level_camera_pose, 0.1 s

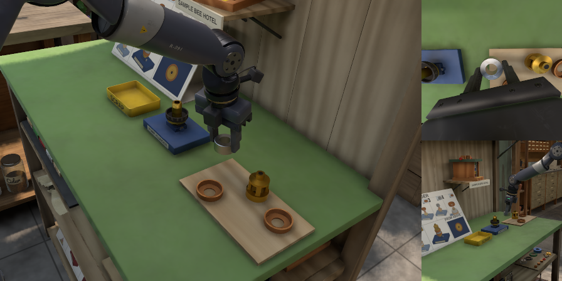R 65 495 700, 13 98 18, 79 1 -62, 47. Base. Camera 1436, 4 58 82, 100 -7 0
R516624425513598518579501438047 B500500500

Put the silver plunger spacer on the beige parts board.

R520630421513598517579500438042
